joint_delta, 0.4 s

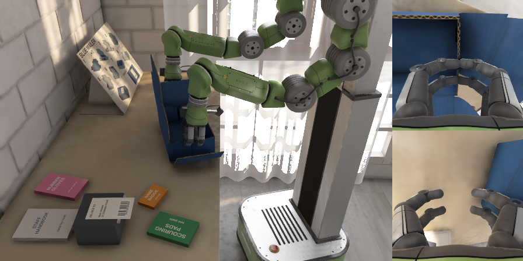R joints 10 -13 62 54 153 122 40, 521 -208 50, 12 24 -96, -4 97 24, 46, tips 18 -31 131, 18 31 131, -18 31 131, -18 -31 131. L joints -10 -13 52 72 43 -127 -35, 514 129 65, 17 0 -98, 0 100 0, 0, tips 18 9 130, 18 -4 127, -18 -6 129, -18 7 129. Torso joints 758. Base. Camera 698 1084 754, -17 -82 -55, -98 22 -2

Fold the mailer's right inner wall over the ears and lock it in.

R495492502513505495508499t500500500i500500500m500501500r500500500 L500498491502493511493500t500499500i500500502m500501501r500500501 B500500500
